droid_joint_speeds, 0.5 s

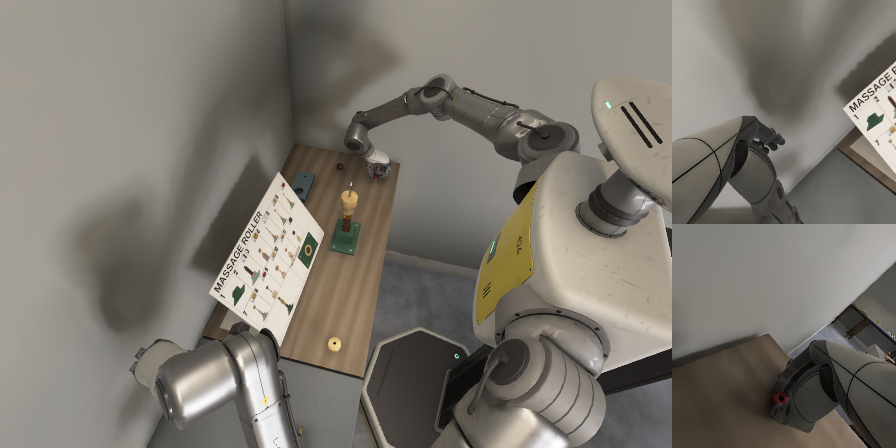R joints 58 58 -100 50 -86 82 -26, 513 -557 16, 0 0 -100, -86 -51 0, 16, tips 15 31 135, 26 63 136, 7 65 135, -11 44 69. L joints 23 53 -2 126 48 -98 36, 582 398 340, 0 0 -100, -100 0 0, 104, tips 9 10 133, 25 -112 135, 7 -113 135, -11 -113 131. Torso joints 840. Base. Camera 302 432 982, 21 -56 -80, -91 -40 4

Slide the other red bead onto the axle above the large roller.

[0.12, 0.14, -0.02, 0.30, -0.06, 0.05, 0.07, 0.99, 0.000, 0.002, 0.000, -0.001, -0.002, -0.002, -0.001, -0.001, -0.002, 0.000, 0.001, -0.010, -0.01, 0.00, 0.01, 0.00, 0.00, 0.00, 0.00, 0.00, 0.000, 0.000, 0.000, 0.000, 0.000, 0.000, 0.000, 0.000, 0.000, 0.000, 0.000, 0.000, 0.000, 0.000, 0.000, 0.000]
